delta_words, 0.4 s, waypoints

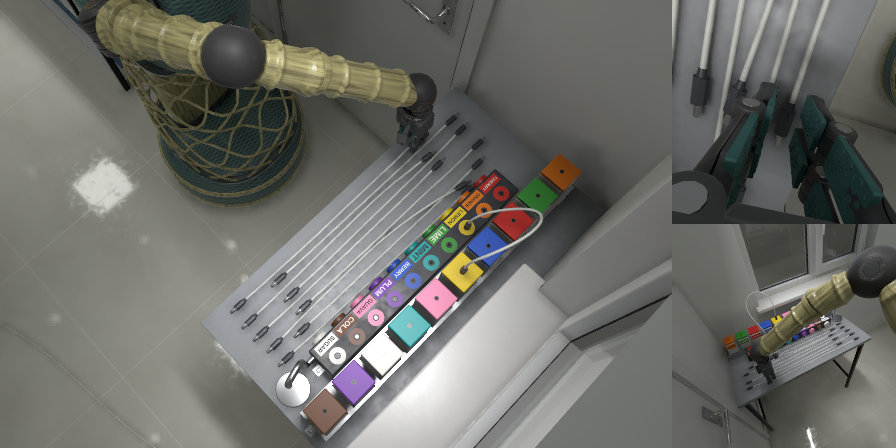R 162 1569 753, 3 100 -3, -71 5 70, 22. Base. Camera 1630, -2 95 32, 100 2 0

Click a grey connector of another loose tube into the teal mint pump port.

R left 5 down 40 away 3 cw 1 B500500500
